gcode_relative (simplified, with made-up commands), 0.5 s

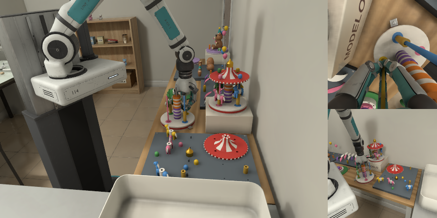R 384 352 38, 1 0 -100, -100 -4 -1, 3, tips 0 -7 147, 9 -3 149, 7 9 148, -5 10 148, -8 -1 148. Base. Camera 908 -453 533, -56 68 -46, 79 61 -7

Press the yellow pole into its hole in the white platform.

G91 G1 X-0.7 Y-0.1 Z-1.2 A0.0 B0.0 C0.0 S13.4
M100 (thumb) 0.0 -8.0 -0.1
M100 (index) 7.2 -3.1 -0.8
M100 (middle) 4.4 7.1 -1.8
M100 (ring) -3.0 5.1 -1.1
M100 (little) -7.4 -2.3 -0.1
